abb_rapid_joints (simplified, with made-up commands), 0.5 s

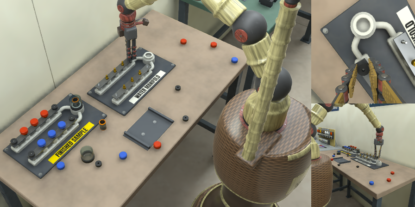R joints -4 35 23 72 0 49 -61, 719 45 961, 0 0 -100, -90 43 0, 24. Torso joints 282. Base. Camera -358 1042 2297, 44 -48 -76, -74 -67 0
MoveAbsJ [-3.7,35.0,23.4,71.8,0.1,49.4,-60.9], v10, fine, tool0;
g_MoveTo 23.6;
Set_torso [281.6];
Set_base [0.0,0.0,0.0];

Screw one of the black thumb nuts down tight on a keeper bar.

MoveAbsJ [-3.7,35.2,23.4,71.4,0.0,49.8,2.2], v10, fine, tool0;
g_MoveTo 0.0;
